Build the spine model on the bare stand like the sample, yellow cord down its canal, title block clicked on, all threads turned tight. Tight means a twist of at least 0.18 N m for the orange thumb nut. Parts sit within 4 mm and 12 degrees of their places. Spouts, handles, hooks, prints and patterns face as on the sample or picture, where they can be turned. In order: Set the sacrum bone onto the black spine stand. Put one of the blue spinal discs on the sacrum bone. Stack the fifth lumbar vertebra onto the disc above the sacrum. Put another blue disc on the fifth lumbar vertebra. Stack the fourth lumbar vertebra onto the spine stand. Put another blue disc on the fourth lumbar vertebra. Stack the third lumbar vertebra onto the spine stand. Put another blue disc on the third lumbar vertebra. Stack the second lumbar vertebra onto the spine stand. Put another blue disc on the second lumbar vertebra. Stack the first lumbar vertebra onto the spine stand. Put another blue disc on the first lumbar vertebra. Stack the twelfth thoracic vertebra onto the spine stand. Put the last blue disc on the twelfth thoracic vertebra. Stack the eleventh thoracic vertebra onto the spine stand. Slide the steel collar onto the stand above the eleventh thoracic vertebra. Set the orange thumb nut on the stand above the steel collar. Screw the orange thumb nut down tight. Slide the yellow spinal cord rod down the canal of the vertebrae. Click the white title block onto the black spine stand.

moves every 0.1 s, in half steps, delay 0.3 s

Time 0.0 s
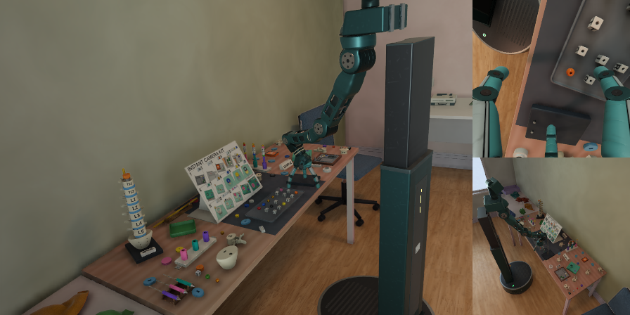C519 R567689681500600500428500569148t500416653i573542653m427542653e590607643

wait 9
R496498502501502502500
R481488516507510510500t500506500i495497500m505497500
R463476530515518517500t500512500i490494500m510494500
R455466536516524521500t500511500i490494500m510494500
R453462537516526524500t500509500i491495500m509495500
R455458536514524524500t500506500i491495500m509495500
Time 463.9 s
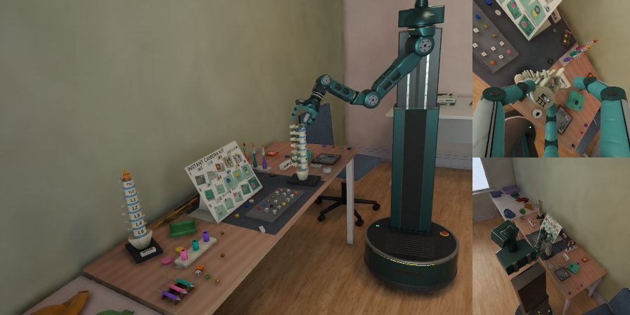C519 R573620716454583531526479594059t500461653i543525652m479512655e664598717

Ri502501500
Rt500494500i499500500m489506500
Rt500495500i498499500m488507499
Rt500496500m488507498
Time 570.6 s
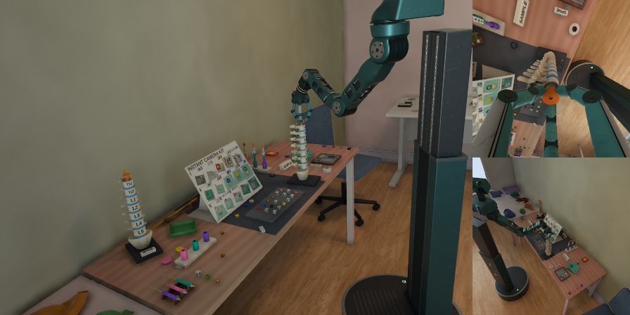C519 R574615713500600500570500429026t500479652i518510652m481511652e612587648

Rt500499500i502501499
R500500500t500499500
Rt500499500i502501500m499501500
hold
Rt500499500
R500498500500494500500t500499500
R500498500500462498500i501501500
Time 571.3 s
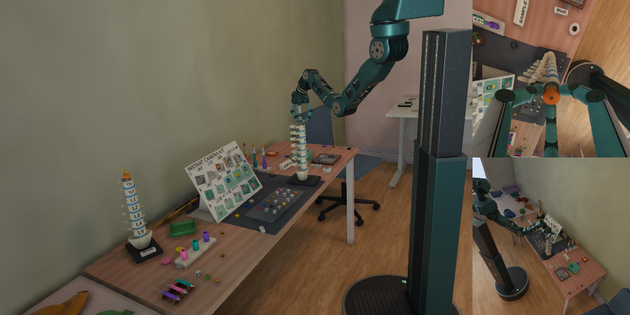C519 R574615713500600500570500429033t500476652i521512652m478512652e612587648

R500498500500426500500
R502500500500406500500
R502500500500402502500
R500498502500402502500
R500498502500402500500
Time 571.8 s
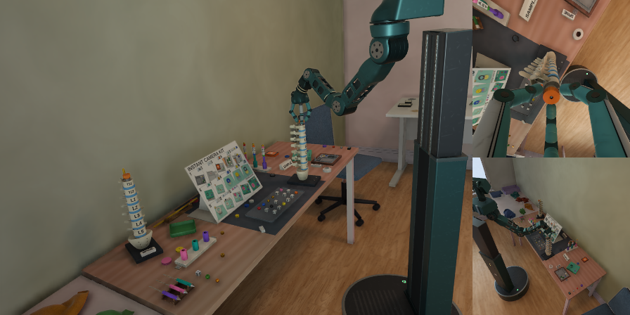C519 R574614713501600500586499449034t500475652i522513652m478513652e613585650

R500500500500402500500
R498500500500410502500
R498498500500442502500
hold
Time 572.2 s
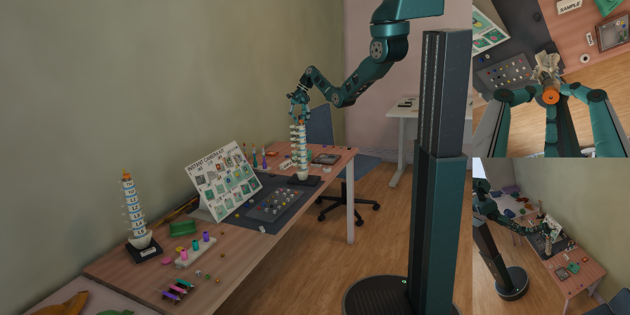C519 R574614713501600500599499516034t500475652i522513652m478513652e614577658

hold
hold
R500500500500500500500
Rt500502500i498499500m502499500
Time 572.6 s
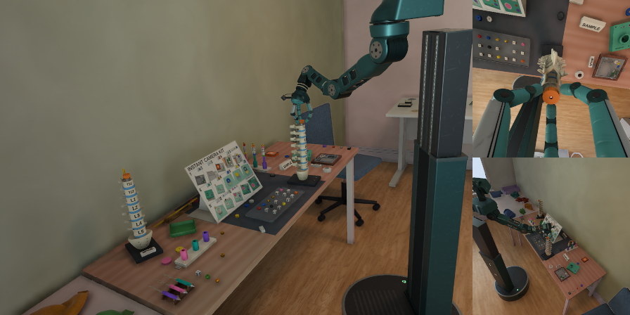C519 R574614713500600500582500557034t500475652i522513652m478513652e612570663

Rt500508500i494496500m504498500
Rt500509500i492495500
Rt500504500i496498500m504498500
Rt500501500i499500500m501500500
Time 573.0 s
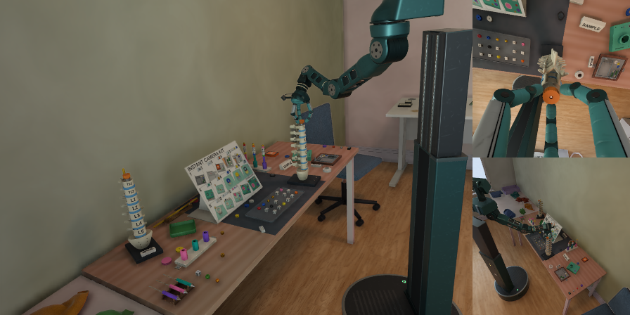C519 R574614713500600500582500557032t500476652i521512652m479512652e612569663

Rt500506497i493496496m508496496
Rt500512494i485492492m514492492
Rt500516492i481489489m519489490
Rt500511495i487493493m512493494
Ri488493494
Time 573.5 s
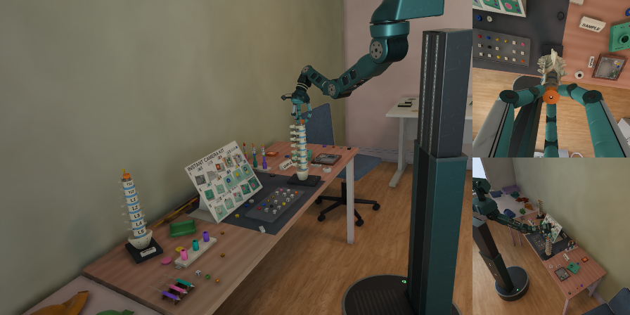C519 R574614713500600500582500557025t500480653i518510653m482511652e612569663

hold
R500502500
R500504500500502500500
R500504498500516500500
R500504498500530500500t500512494i486491492m513492493
R500504500500538500500t500514493i484490491m515491492
R500504500500538500500t500515493i483489490m517490491
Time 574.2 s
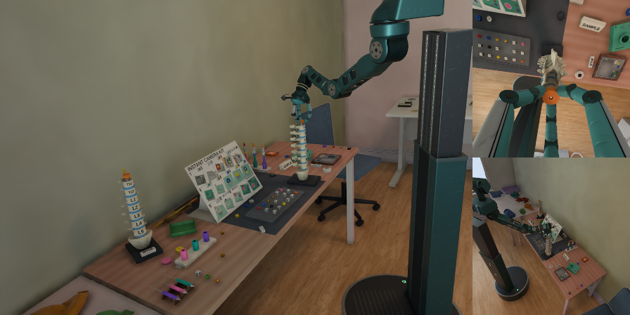C519 R574615713500600500583500556022t500481652i517510652m483510652e612569663

R500502500500526500500i483489490
Ri482489490
Ri481488490
R503502503
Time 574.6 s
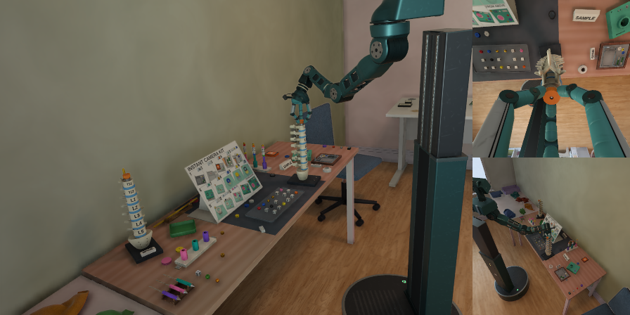C519 R574615713499600500593501536022t500482652i517510652m483510651e613574660

R501500502500500500500
hold
hold
hold
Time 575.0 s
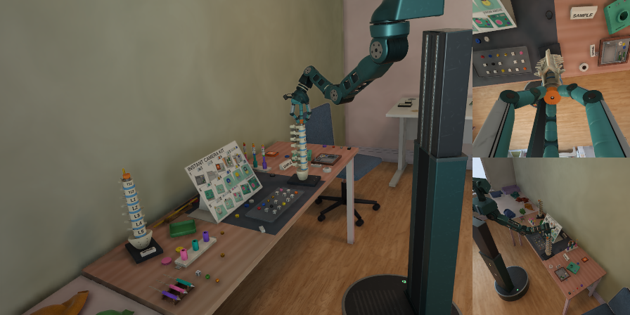C519 R573615713499600500594501533021t500483651i518510652m484509651e613575659

Rt500511495i484490491m514493493
Rt500505498i493495497m506497497
Rt500499500i500500501m499500500
Rt500499500i501500500
Rt500499500i501501500m499501500
Rt500499499i502501499m498501499
Rt500497500i503502500m497502500
R500500500t500497499i502501500
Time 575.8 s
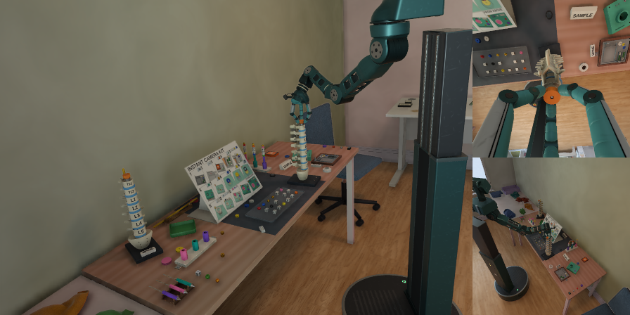C519 R574615713499600500594501533025t500480652i519511653m482510652e613575660

Rm499501500
Rt500498500
Ri501500500m499500501
hold
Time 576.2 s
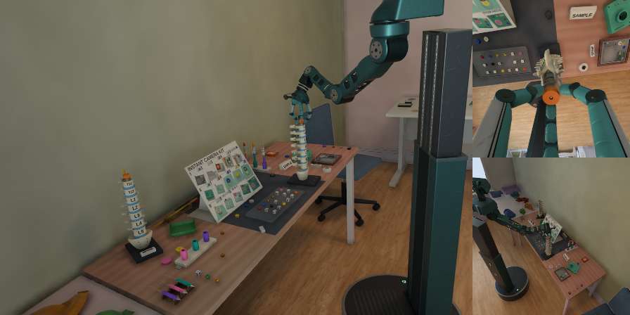C519 R574615713499600500595501532031t500477651i521512652m479512652e614575660

Rt500499501m499501501
Rt500499501
hold
Rt500504500i496498500m504498500
Rt500505500
Rt500505500i496497500m504497500
Rt500505500i496497500m505497500
Rt500501500i498499500m502499500
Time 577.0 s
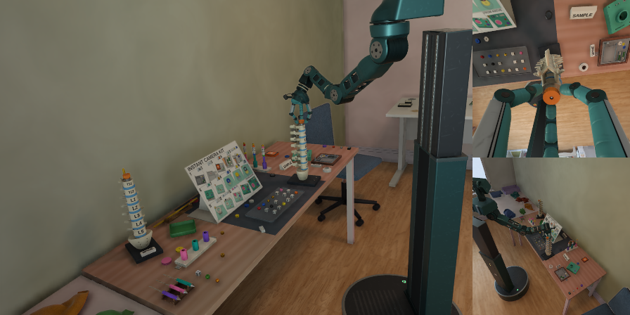C519 R574615713499600500595501533033t500475653i521512652m479512653e613575659

Rt500505497i493496496m507496496
Rt500511494i485491491m515491491
Rt500517491i479488487m521488487
Rt500516492
Rt500515493
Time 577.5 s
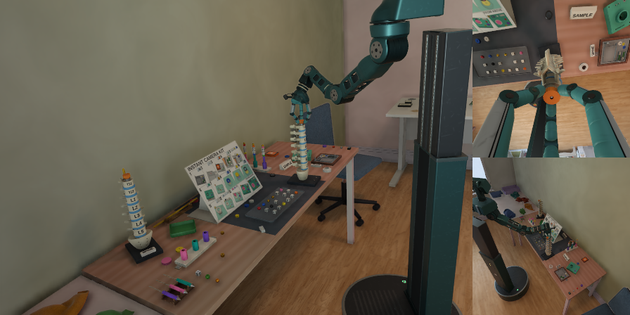C519 R574615713499600500595501533024t500480653i518510653m482510653e613575659

hold
R501500502500502500500
R501500502500508500500
R501500502500522498500
R501500502500534498500
R501500502500540500500
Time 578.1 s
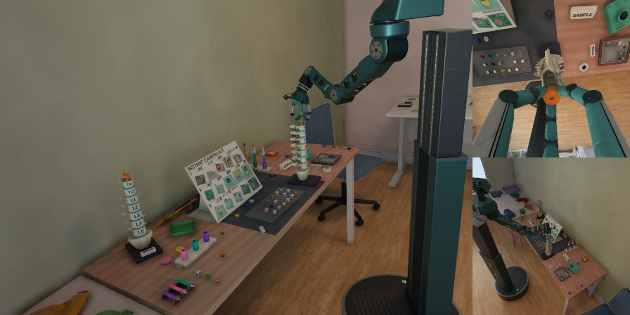C519 R574615713500600500595501532022t500481651i517510652m484510652e613575659

R502500500500534500500
R502500499500520500500
Ri482490489
hold
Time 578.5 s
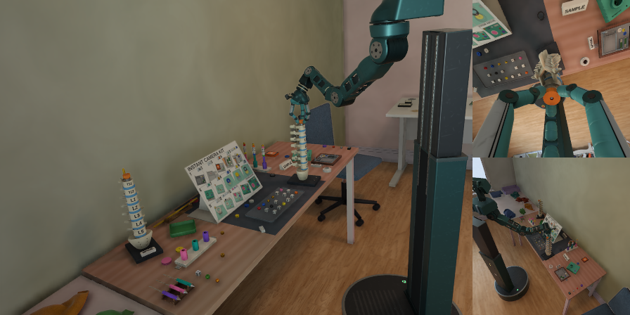C519 R573615713500600500599500513022t500481652i516509651m483510652e614578657

hold
Rt500509496i489494495m513493494
Rt500502499i498499499m502499499
Rt500499500i501500500m499500500
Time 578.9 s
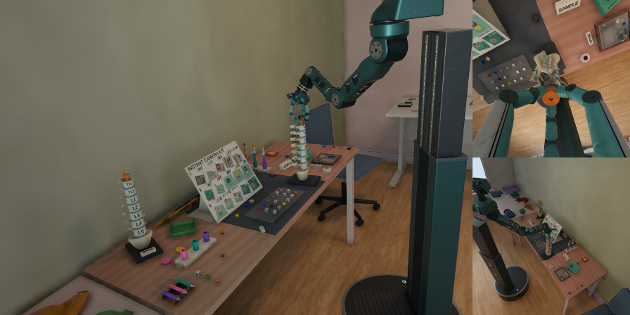C519 R574615713500600500600500505021t500481652i516509651m483510652e614579656

Rt500499500i501501500m499501500
Rt500498500i501501500m499501500
Rt500498500i502501500m498501500
Rt500497500m498501500
R500500500i502501499
Rm499501500
Rt500499500i502501500
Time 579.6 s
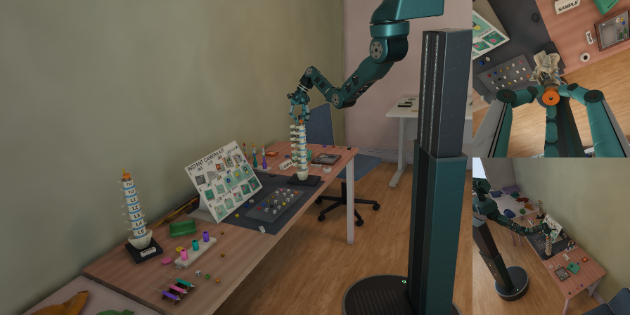C519 R574615713500600500600500504029t500478652i519511652m480512652e614580656

Rt500499500i502501501m499501500
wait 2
Rt500498501i502501501m498501501
Rt500486504i512507504m488507504
Rt500469505i530517505m471517505
Rt500452501i542524501m458524501
Rt500457497i539523496m461522496
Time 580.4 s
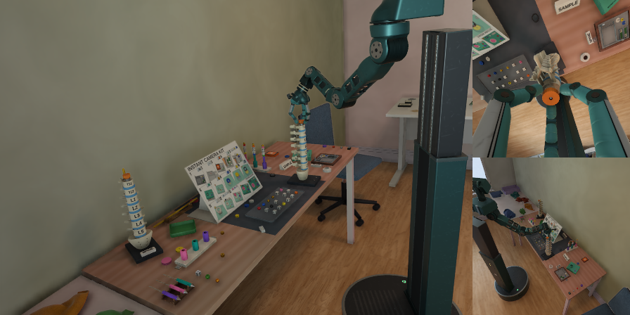C519 R574615713500600500600500504036t500474653i523513653m477513653e614580656

Rt500473495
Rt500488496
hold
hold
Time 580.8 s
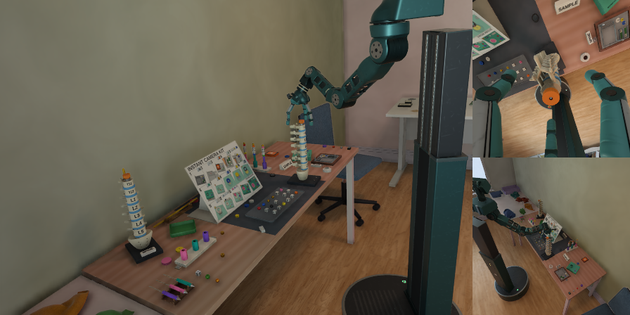C519 R574615713500600500600500504127t500427656i562536656m438536656e614580656

hold
hold
R494466490500496500500t500508501i496498500m503498500
R485436476501492502500t500514501i491495500m508495500
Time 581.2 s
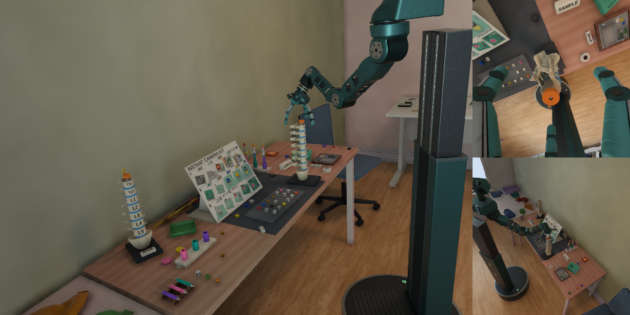C519 R574615713500600500600500504148t500415652i573542653m428542653e614580656

R467442449505482503500i490494500m510494500
R450476423507472504500t500508500i490494500m509495500
R440496406509466504500t500505500i490494500m509495500
R440502404509464504500t500504500i490494500m509495500
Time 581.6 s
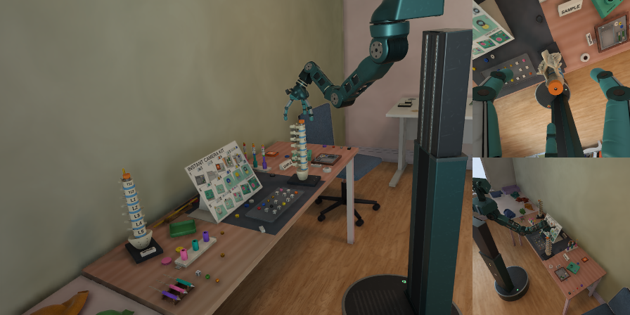C519 R572607710499600501600501508135t500426653i566538653m433538653e613579656

R442502404507464506500t500505500i490494500m509495500
R442504404507466506500t500506500i490494500m509495500
R442504406507466506500t500507500i490494500m509495500
R442504406509466506500t500508500i490494500m509495500
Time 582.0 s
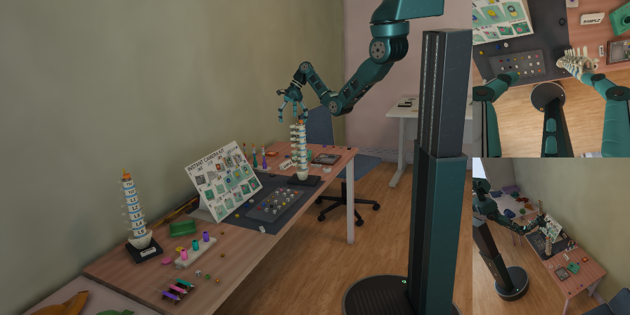C519 R560606691495600507595502532112t500433653i554531653m445532653e608585648

R442504406509466506500t500508499i490494496m510495499
R440504404509466506500t500508499i490494491m510494496
R440504406507464504500t500508500i490494487m510494491
R442504406507464504500t500510500i489494488m510494487
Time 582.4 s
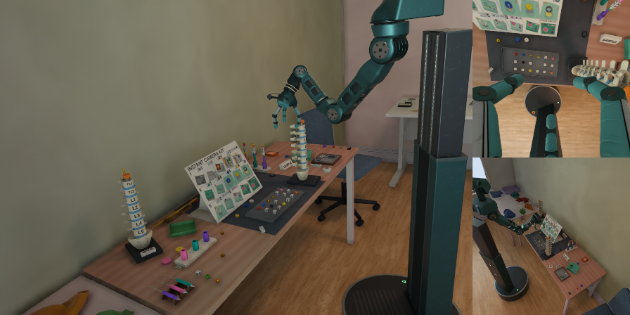C519 R547606672488599512584504554089t500442653i542524653m455526653e603591637

R443504409509466506500t500512494i490494492m510494488
R443504409509466506500t500512489i497498496m510494492
R451502419507470506500t500511487i498499499m503498497
R460502433505476505500t500512490i497498500m503499499
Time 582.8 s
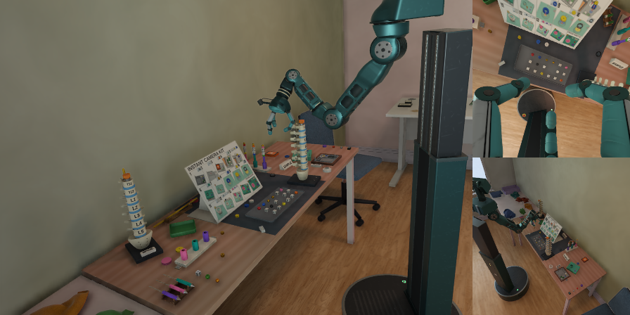C519 R535607652482597514567502574059t500454652i528516639m469518642e598593627

R478500462501486502500t500509494i497498500m503498499
R493500488t500507498m503498500
Rt500496503i497498498m504498498
Rt500494502i499500500m501500500
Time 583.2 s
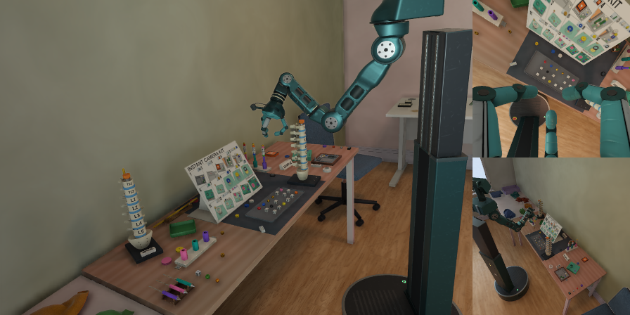C519 R525608637475596515552500586041t500470638i523513637m475514637e594594619

R500500500t500501499
Rt500506498
Rt500506498
R499500498
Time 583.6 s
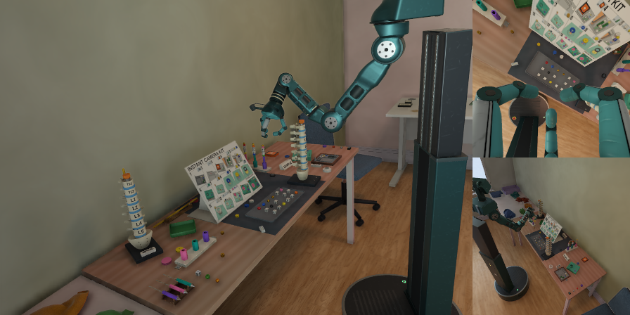C519 R525608637476596515551500586037t500468639i521512636m479512636e593594619

hold
hold
hold
B501500503
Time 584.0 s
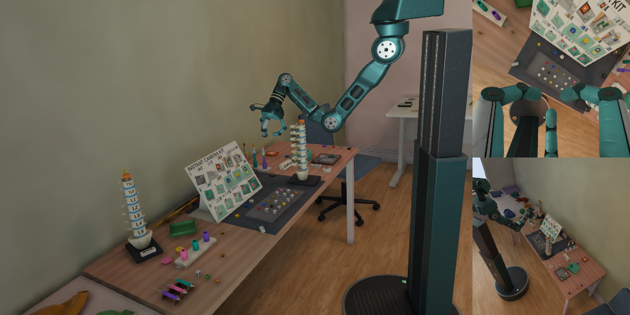C519 R525608636476596515551500586034t500475637i521512636m478513636e593594619

B506500513
B512500527
R497500497 B518501542
B524501554
B529502563
